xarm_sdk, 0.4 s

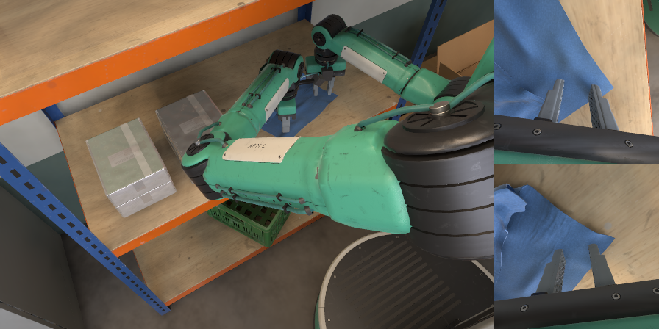R 644 -87 628, -1 -1 -100, -47 -88 2, 31. L 591 87 631, 0 -1 -100, -88 47 0, 33. Camera 5 480 1412, 54 -23 -81, -49 -87 -7
right.set_servo_cartesian([643.7, -86.5, 628.2, 178.9, 0.4, -28.1])
right.set_gripper_position(241)
left.set_servo_cartesian([591.2, 86.6, 630.6, -179.9, -0.7, -117.9])
left.set_gripper_position(252)

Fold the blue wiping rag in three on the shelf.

right.set_servo_cartesian([643.6, -86.2, 612.8, 179.0, 0.3, -28.1])
left.set_servo_cartesian([591.0, 87.2, 615.7, -179.6, -0.6, -117.8])
left.set_gripper_position(221)
